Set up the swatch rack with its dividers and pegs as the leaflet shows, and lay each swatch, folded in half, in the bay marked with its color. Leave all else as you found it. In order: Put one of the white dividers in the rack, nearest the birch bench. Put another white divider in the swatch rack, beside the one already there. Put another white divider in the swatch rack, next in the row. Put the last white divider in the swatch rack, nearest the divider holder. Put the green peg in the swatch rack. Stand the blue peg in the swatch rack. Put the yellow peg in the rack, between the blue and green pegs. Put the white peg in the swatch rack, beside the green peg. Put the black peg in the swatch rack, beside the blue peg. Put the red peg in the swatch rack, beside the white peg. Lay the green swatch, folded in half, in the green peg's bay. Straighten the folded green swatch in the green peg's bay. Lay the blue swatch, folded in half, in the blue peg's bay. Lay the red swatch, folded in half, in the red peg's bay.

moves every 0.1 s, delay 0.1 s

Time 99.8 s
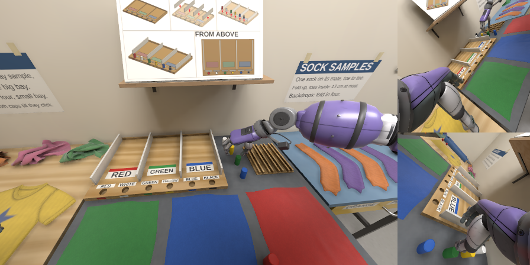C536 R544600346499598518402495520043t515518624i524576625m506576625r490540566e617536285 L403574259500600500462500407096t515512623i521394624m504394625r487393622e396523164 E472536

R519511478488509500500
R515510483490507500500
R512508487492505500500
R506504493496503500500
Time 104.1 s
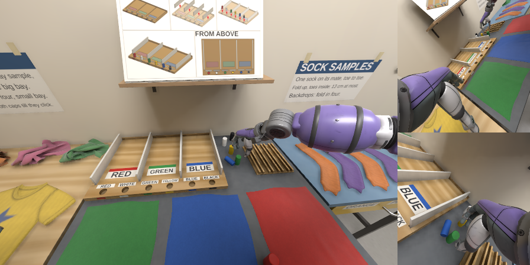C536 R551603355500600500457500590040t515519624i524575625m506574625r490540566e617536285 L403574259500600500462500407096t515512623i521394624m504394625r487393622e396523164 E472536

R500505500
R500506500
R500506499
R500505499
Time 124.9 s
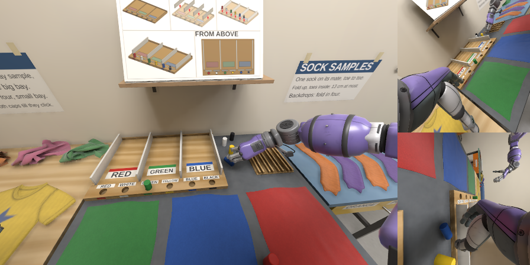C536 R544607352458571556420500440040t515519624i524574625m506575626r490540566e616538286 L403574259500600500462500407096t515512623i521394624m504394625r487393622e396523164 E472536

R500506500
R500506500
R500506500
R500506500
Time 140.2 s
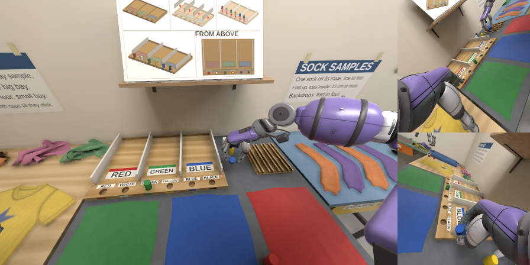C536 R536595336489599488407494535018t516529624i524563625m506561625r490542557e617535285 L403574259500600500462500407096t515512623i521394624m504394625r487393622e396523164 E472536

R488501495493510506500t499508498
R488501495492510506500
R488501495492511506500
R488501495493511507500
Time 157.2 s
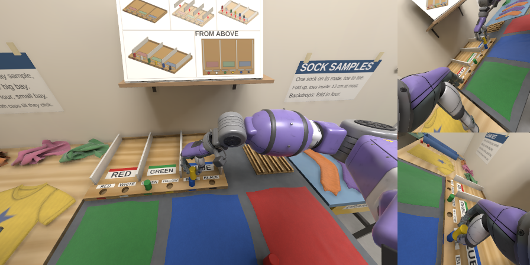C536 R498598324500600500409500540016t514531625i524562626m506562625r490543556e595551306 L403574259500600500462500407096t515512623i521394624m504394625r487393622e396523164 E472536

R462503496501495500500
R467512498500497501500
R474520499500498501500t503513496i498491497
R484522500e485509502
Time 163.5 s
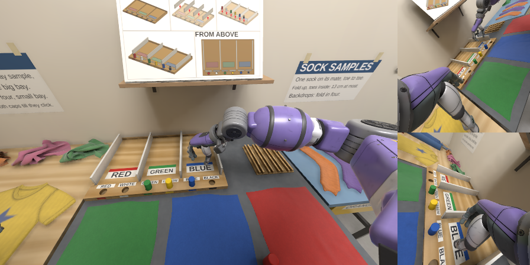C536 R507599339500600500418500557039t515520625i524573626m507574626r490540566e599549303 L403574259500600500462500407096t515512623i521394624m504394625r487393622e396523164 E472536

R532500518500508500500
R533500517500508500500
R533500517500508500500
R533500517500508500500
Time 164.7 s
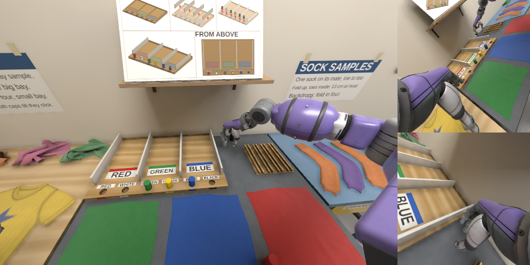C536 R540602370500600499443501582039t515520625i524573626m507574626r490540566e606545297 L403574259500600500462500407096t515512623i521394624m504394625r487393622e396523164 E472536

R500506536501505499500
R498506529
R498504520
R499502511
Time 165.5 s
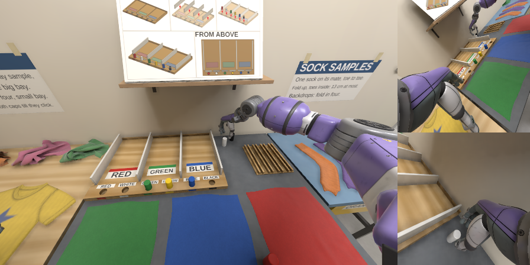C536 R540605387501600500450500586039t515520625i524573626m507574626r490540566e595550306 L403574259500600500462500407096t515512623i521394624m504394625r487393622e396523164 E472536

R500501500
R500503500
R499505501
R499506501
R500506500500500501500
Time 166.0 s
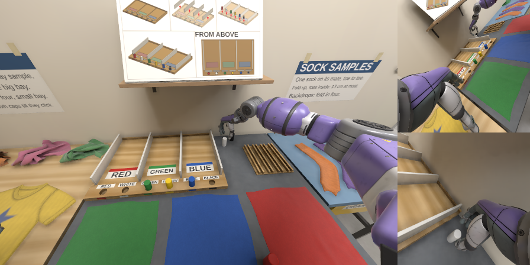C536 R540606388501600500450500586039t515520625i524573626m507574626r490540566e595551306 L403574259500600500462500407096t515512623i521394624m504394625r487393622e396523164 E472536

R500506500
R500506500
R500506500
R500506500
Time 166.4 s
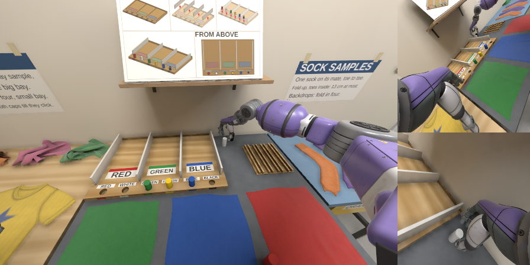C536 R540609388500600500450500586039t515520625i524573626m507574626r490540566e595552306 L403574259500600500462500407096t515512623i521394624m504394625r487393622e396523164 E472536

R500505501
R499505501
R499506500
R500506500
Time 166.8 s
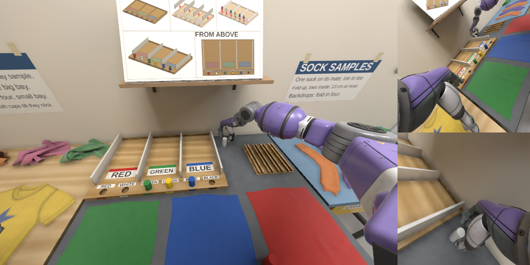C536 R540611388500600500450500586039t515520625i524573626m507574626r490540566e594553306 L403574259500600500462500407096t515512623i521394624m504394625r487393622e396523164 E472536

R500506500
R500506500
R500505500
R499503500
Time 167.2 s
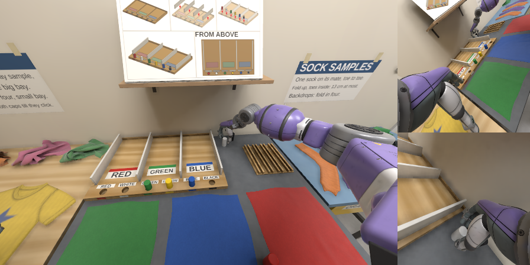C536 R540614388500600500450500586039t515520625i524573626m507574626r490540566e594554306 L403574259500600500462500407096t515512623i521394624m504394625r487393622e396523164 E472536

hold
hold
hold
Rt500507500i499493500m500494500
hold
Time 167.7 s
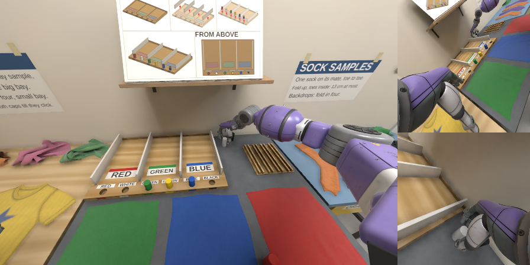C536 R540615388500600500450500586038t515520625i524573626m507573626r490540566e593554306 L403574259500600500462500407096t515512623i521394624m504394625r487393622e396523164 E472536

Rt500507499i500493499m500494499
Rt500506499i500493499m500494499
Rt500505500i500494500m500495500
Rm500496500
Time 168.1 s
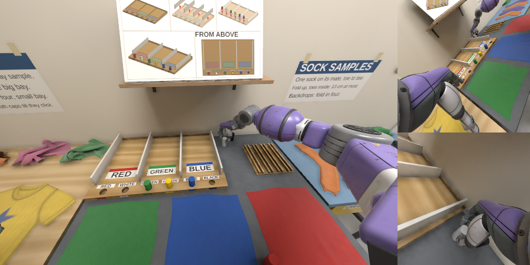C536 R540615388500600500450500586021t515529624i524564625m507565625r490540566e593554306 L403574259500600500462500407096t515512623i521394624m504394625r487393622e396523164 E472536

Rt500498500i500501500m500496500
Rt500504499i500498499m500499500
Rt501510497i499495498m499498499r500500498
Rt501512497m499498499r500500497
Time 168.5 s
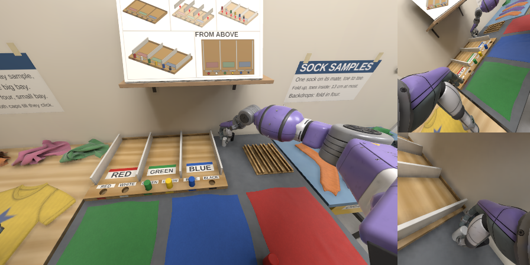C536 R540614388500600500450500586019t515528625i524562625m507563625r490540566e593554306 L403574259500600500462500407096t515512623i521394624m504394625r487393622e396523164 E472536

Rt501510498i499495499
Ri499494499m500496499r500500497
Rt500508498r500500497
Rm500496498
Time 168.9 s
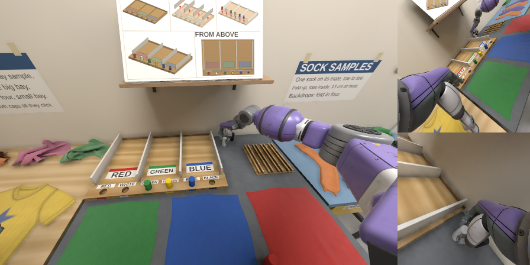C536 R540614388500600500450500586017t515530625i524562626m506563625r490540562e593554306 L403574259500600500462500407096t515512623i521394624m504394625r487393622e396523164 E472536

Rt500509497r500500497
R501497500
R502489500t501510497r500501497
R503482494500499500500i499494498
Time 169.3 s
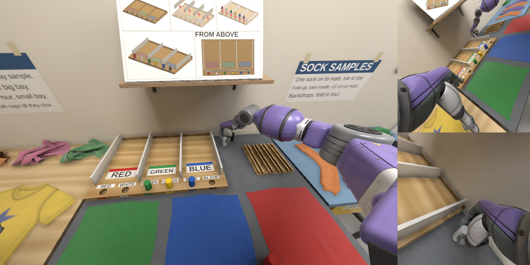C536 R540614388500600500450500586017t515530624i524561626m506563625r490540559e594554306 L403574259500600500462500407096t515512623i521394624m504394625r487393622e396523164 E472536

R505481482499497500500t501511498m500496499
R506484472499496500500r500501499
R506490466500495500500t501512497i499493498m500495498
R506494463500494500500t502513496r500501499
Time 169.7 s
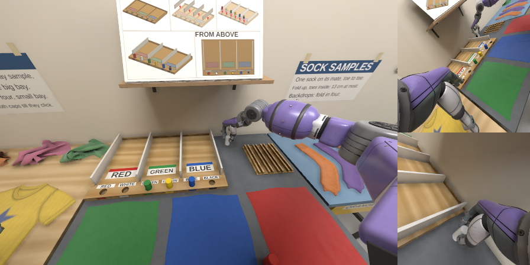C536 R542606379500600500446500584017t515530625i524561626m506563625r490542557e600549302 L403574259500600500462500407096t515512623i521394624m504394625r487393622e396523164 E472536

R506495462499493501500m500494498r500501499
R506495462499493501500
R505495462499494500500
R503495462499494500500
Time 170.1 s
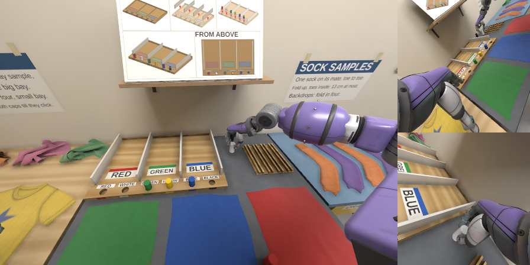C536 R545604363500600500438500578017t515530624i524562626m506563625r490543556e611542293 L403574259500600500462500407096t515512623i521394624m504394625r487393622e396523164 E472536

R500494462499492500500
R498493462499492500500
R497493462499492500500
R494493463499492500500
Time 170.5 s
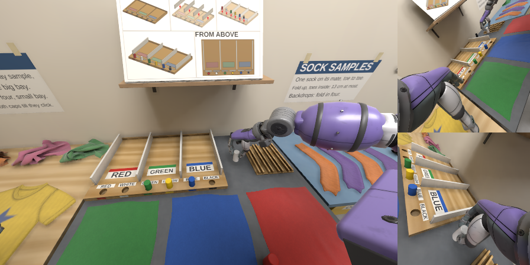C536 R544601346500600500430500571016t515530624i524562626m506563625r490543556e617535284 L403574259500600500462500407096t515512623i521394624m504394625r487393622e396523164 E472536

R491493465500492500500e508492486
R484494469500492501500
R474497480499493501500
R466500486499494500500
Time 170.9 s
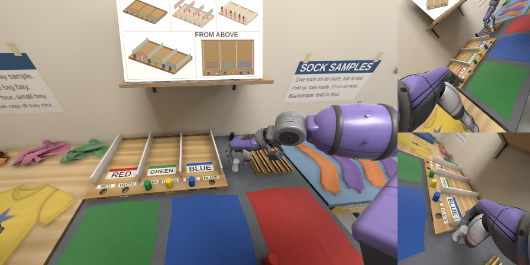C536 R539598332499600501422499562016t515530624i524562626m506563625r490543556e620530279 L403574259500600500462500407096t515512623i521394624m504394625r487393622e396523164 E472536

R463500489499494500500
R463500490500494500500
R463499492500495500500
R462500493500495500500
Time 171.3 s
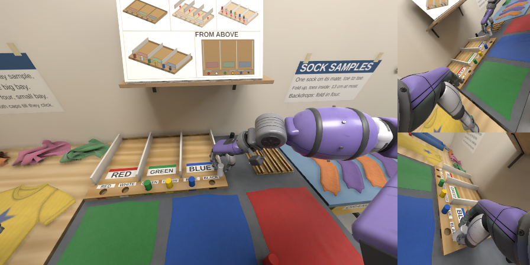C536 R523598327500600500417500555016t515530624i524562626m506563625r490543556e615538288 L403574259500600500462500407096t515512623i521394624m504394625r487393622e396523164 E472536

R462500495500496500500
R461500496500496500500
R462500497500496501500
R461500496500496501500
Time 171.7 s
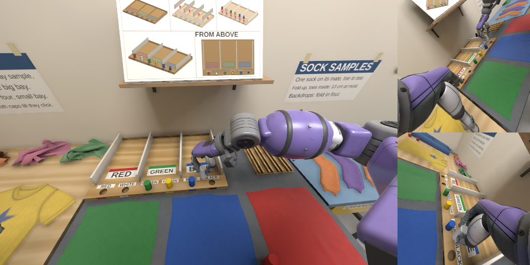C536 R506598325500600499413500550016t515530624i524562626m506563625r490543556e603548300 L403574259500600500462500407096t515512623i521394624m504394625r487393622e396523164 E472536

R462500496501497500500i499492497
R462500496501496500500t501512496
R463500497500496500500e465510517
R463500497500497500500e464507516
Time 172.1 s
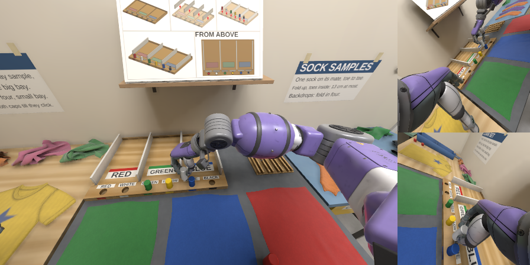C536 R489598323500600500410500545016t515530624i524561625m506562625r490543556e588556309 L403574259500600500462500407096t515512623i521394624m504394625r487393622e396523164 E472536

R462499496500496500500
R462500496500496501500
R462500497501497501500
R462500497501497500500
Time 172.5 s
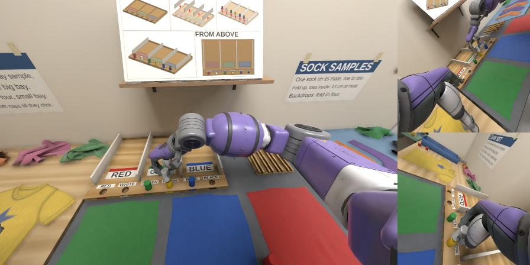C536 R473598322500600499408500540016t515530624i524561625m506562625r490543556e572559315 L403574259500600500462500407096t515512623i521394624m504394625r487393622e396523164 E472536

R463500496500496500500
R461500496500496501500
R462499496500496501500
R463500496501496500500
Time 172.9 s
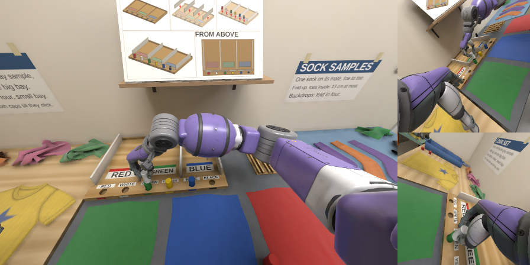C536 R456598320500600499406500534016t515530624i524561625m506562625r490543556e555561317 L403574259500600500462500407096t515512623i521394624m504394625r487393622e396523164 E472536

R463500497501497500500e464495500
R465504497500497501500e467499497
R469514498500497501500e472505494
R478521499
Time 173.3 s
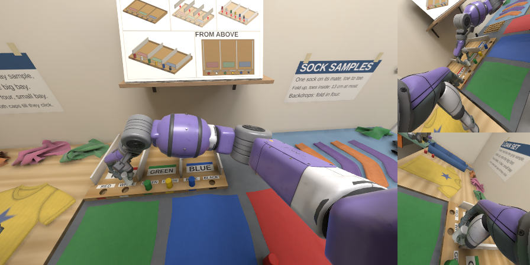C536 R440599319500600499404500529016t515530624i524561625m506562625r490543556e539561317 L403574259500600500462500407096t515512623i521394624m504394625r487393622e396523164 E472536

R487520500
R494515501
R498508501
R500502500
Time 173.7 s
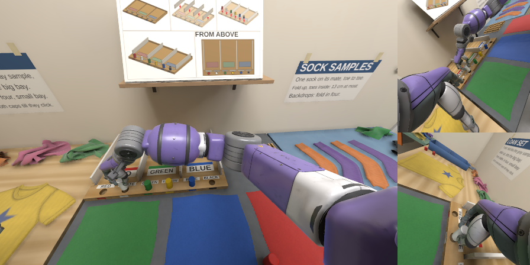C536 R435607319500600499404500529016t515530624i524561625m506562625r490543556e533564314 L403574259500600500462500407096t515512623i521394624m504394625r487393622e396523164 E472536

hold
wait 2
R500501500
R500503499
R500505499
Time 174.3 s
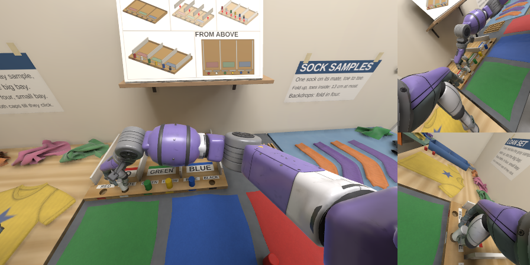C536 R435607319499600500404499529016t515530624i524561625m506562625r490543556e533565314 L403574259500600500462500407096t515512623i521394624m504394625r487393622e396523164 E472536

R500505499
R500504499
R499504500
R499503500
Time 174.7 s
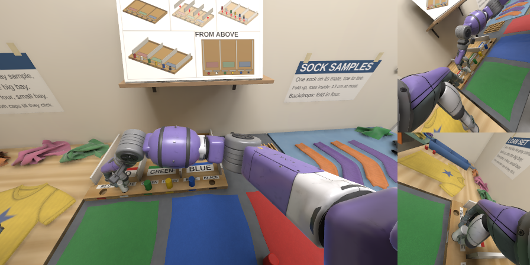C536 R435609318499600500404500529016t515530624i524561625m506562625r490543556e533566314 L403574259500600500462500407096t515512623i521394624m504394625r487393622e396523164 E472536

R500503500
R500504500
R500505500
R500504500
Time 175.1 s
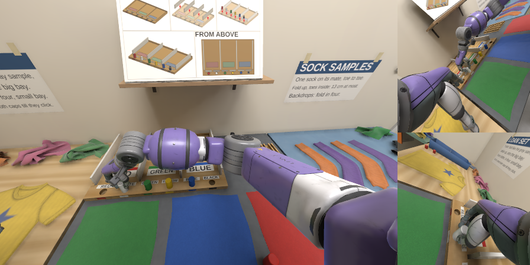C536 R434611319499600500404500529016t515530624i524561625m506562625r490543556e533566313 L403574259500600500462500407096t515512623i521394624m504394625r487393622e396523164 E472536

R500504500
R500505500
R500504500
R500504500t502512497m500494497
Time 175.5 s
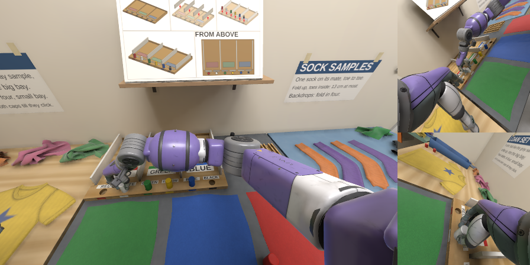C536 R434613319499600500404499529016t515530624i524561625m506562625r490543556e533567313 L403574259500600500462500407096t515512623i521394624m504394625r487393622e396523164 E472536

R500505500
R500500500
Ri498493498m500496498
hold
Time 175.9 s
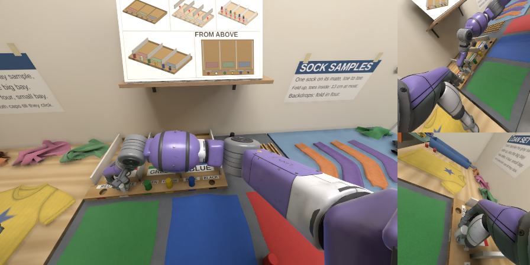C536 R434613319499600500404499529016t515529624i524560625m506561624r490543556e533568313 L403574259500600500462500407096t515512623i521394624m504394625r487393622e396523164 E472536

hold
hold
hold
Rt501510498i499494498m500497499
Rt500504499i500498499m500499499
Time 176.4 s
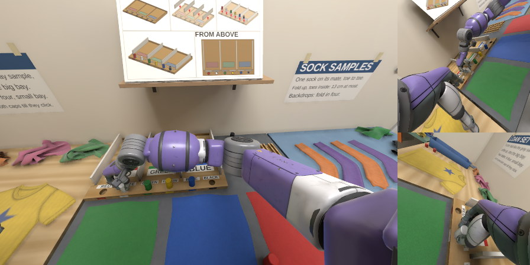C536 R434613319499600500404500529017t515529624i523560625m506562624r490543556e533568313 L403574259500600500462500407096t515512623i521394624m504394625r487393622e396523164 E472536

Rt500499500i500501500m500501500
Rt500499500i500501500m500501500
Rt500498500i500502500m500502500
Rt500498500i500503500m500502500
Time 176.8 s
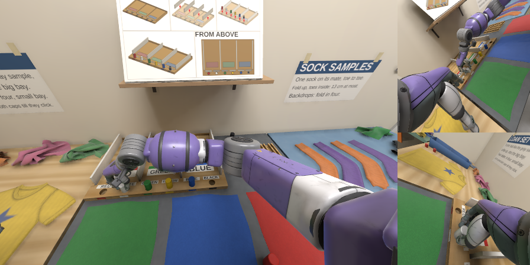C536 R434613319499600500404500529020t515528624i524562625m506563624r490543556e533568313 L403574259500600500462500407096t515512623i521394624m504394625r487393622e396523164 E472536

Rt500495500i500506500m500505500r500500501
Rt500493500i500510500m500508501r500499505
Rm500508501r500497506
Rt500497500r500498507
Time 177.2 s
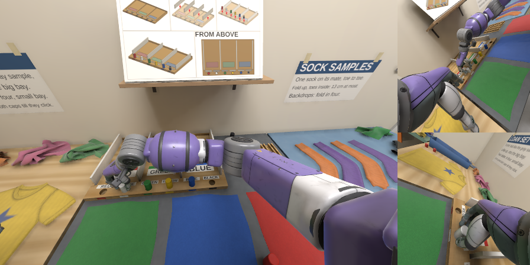C536 R434613319499600500404500529030t515523624i524568625m506568624r490542557e533568313 L403574259500600500462500407096t515512623i521394624m504394625r487393622e396523164 E472536

Rr500499505
Rr500500504
hold
hold
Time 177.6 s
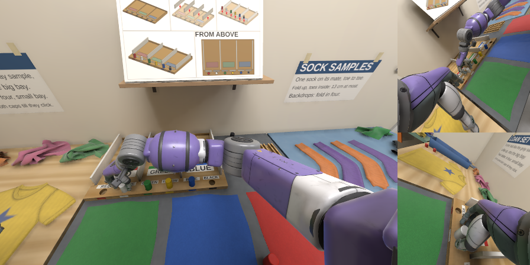C536 R434613319499600500404500529038t515520624i524573625m506573625r490540565e533568313 L403574259500600500462500407096t515512623i521394624m504394625r487393622e396523164 E472536

R500492500
R501482500
R502472500
R504467501
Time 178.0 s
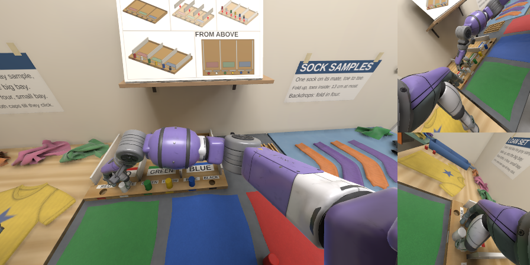C536 R435608318499600500404499529038t515520624i524573625m506573625r490540566e533566314 L403574259500600500462500407096t515512623i521394624m504394625r487393622e396523164 E472536

R515474505501499499500
R528486509503499499500
R535495510503499499500
R537498511503498499500e536495505
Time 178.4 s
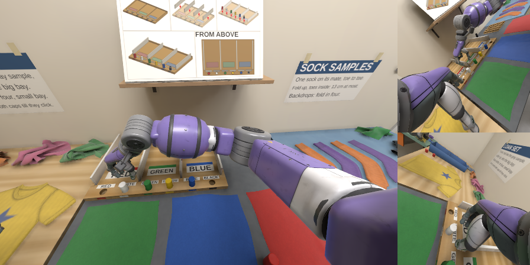C536 R443599321500600503404499528038t515520624i524573625m506573625r490540566e539562317 L403574259500600500462500407096t515512623i521394624m504394625r487393622e396523164 E472536

R536500510503498499500e535494503
R536500510503499499500
R537500511503499498500
R537499511503498498500
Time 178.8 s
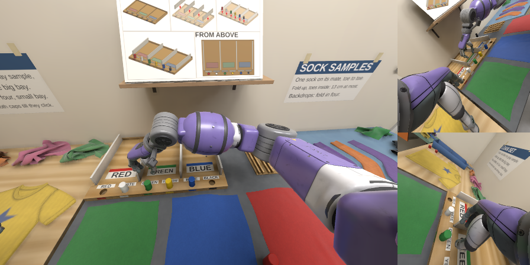C536 R459599326501600508403499526038t515520624i524573625m506573625r490540566e555560318 L403574259500600500462500407096t515512623i521394624m504394625r487393622e396523164 E472536

R537500511503498499500
R536500510502498499500
R537500511503499499500
R537499511503499499500
